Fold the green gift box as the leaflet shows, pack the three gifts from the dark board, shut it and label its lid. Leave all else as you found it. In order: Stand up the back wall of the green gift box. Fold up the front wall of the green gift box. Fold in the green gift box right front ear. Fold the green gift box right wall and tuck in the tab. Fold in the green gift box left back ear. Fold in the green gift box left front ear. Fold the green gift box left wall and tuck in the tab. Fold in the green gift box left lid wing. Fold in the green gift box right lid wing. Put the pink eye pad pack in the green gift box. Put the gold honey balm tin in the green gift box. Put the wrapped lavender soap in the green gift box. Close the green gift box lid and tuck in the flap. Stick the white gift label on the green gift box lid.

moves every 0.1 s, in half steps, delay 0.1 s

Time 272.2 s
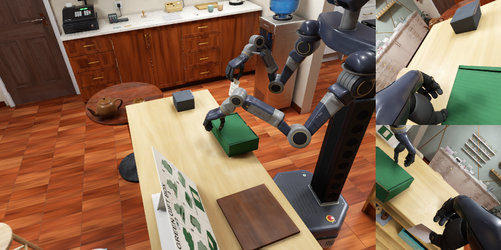C537 R556684599485599492411483458020t515528624i521563625m504563625r487564621l473566609e622704615 L521707518500600500590500457030t515476624i521430625m504431626r488430622l473428609e606690473

hold
hold
hold
hold
hold
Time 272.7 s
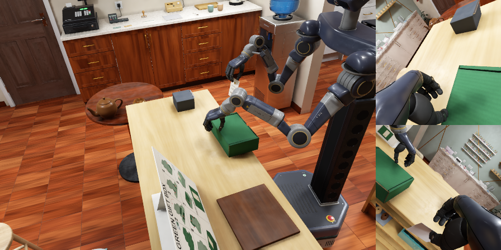C537 R556684599485599492411483458019t516529624i521563625m504563625r487564621l473566609e622704615 L521707518500600500590500457030t515476624i521430625m504431626r488430622l473428609e606690473

Ri500496500m500496500r500496500l500494500 L503504494
Rt499500500 L503496494
Ri500496500m500496500r500495500l500494500 L501482494t496501500
Ri500495500m500496500r500495500l500494500 L502468498t500501500
Rm500496500r500495500l500494500 L504458500t503500500
Ri500495500m500496500r500495500l500494500 L504456500t504500500
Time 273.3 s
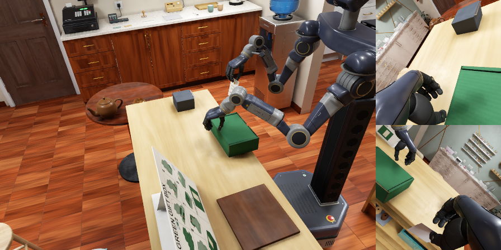C537 R555684599485599493411483458014t515529624i521558625m504558625r487557621l473558610e622704615 L521702517500600500590500457030t511476624i521431625m504431626r488430622l473428609e604688473

Ri500495500m500496500r500495500 L502470500
Ri500495500m500496500 Lt502500500
Rm500495500
Rt501506499i500499499m500501500r501497500l500498500
Rt501511498i500497498m500501499
